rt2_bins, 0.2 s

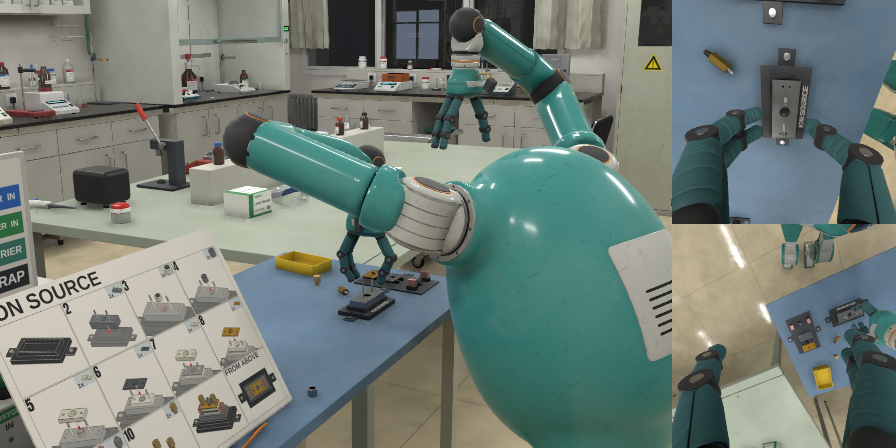R 339 -152 337, 0 0 -100, 0 100 0, 126, tips 0 -75 146, 12 74 147, -12 74 147. L 378 89 73, 0 1 -100, -94 -34 0, 46, tips 0 32 145, 12 -31 147, -12 -31 147. Base. Camera -760 1116 567, 75 -62 -24, -64 -77 -1

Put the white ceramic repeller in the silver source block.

0 128 128 128 128 128 128 0 128 128 128 128 128 128 128 128 128 128 128 128 128 128 128 85 128 146 130 128 109 129 128 109 129 128 128 128
